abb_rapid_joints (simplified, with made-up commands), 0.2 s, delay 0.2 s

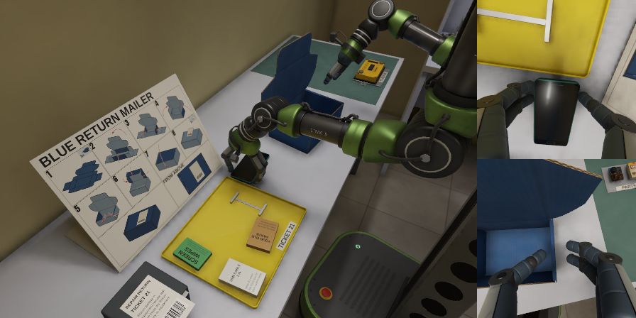R joints 7 -14 116 40 -87 73, 455 -190 154, 42 -3 -91, 7 -100 6, 30, tips 0 -24 146, 12 23 147, -12 23 146. L joints 3 -8 91 -11 -44 -163, 464 253 16, -1 0 -100, 97 25 -1, 66, tips 0 42 145, 12 -41 146, -12 -42 146. Torso joints 707. Base. Camera 35 778 667, 49 -57 -66, -75 -66 1
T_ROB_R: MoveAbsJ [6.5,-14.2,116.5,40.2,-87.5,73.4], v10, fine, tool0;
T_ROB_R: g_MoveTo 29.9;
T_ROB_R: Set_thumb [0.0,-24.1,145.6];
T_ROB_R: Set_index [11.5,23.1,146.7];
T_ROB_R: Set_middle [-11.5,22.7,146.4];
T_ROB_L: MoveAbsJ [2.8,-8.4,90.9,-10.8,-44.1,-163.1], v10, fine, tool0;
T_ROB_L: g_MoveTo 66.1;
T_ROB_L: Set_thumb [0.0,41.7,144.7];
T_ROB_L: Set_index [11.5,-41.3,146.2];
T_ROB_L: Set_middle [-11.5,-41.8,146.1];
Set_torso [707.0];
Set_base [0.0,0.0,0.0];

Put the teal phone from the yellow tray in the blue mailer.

T_ROB_R: MoveAbsJ [6.5,-14.3,116.5,40.2,-87.5,73.4], v10, fine, tool0;
T_ROB_R: g_MoveTo 29.6;
T_ROB_R: Set_thumb [0.0,-23.9,145.5];
T_ROB_R: Set_index [11.5,23.0,146.8];
T_ROB_R: Set_middle [-11.5,22.5,146.4];
T_ROB_L: MoveAbsJ [0.5,-8.2,91.8,-15.7,-46.5,-160.1], v100, fine, tool0;
T_ROB_L: g_MoveTo 49.5;
T_ROB_L: Set_thumb [0.0,32.6,144.1];
T_ROB_L: Set_index [11.5,-32.8,146.0];
T_ROB_L: Set_middle [-11.5,-35.1,145.9];
